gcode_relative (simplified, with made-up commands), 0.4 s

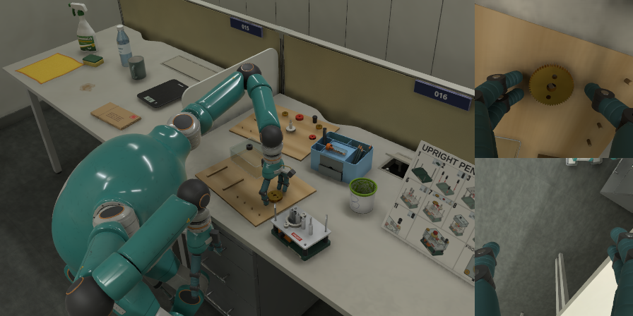R 343 -265 225, 0 0 -100, 0 100 0, 126, tips 0 -75 146, 12 74 147, -12 74 147. L 385 262 30, 1 -1 -100, -39 -92 0, 73, tips 0 46 146, 12 -44 147, -12 -44 147. Base. Camera 731 -1062 1196, -27 76 -59, 96 28 -7

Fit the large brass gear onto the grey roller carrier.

T2 G91 G1 X-1.6 Y-3.4 Z-1.5 A0.0 B0.0 C0.0 S72.7
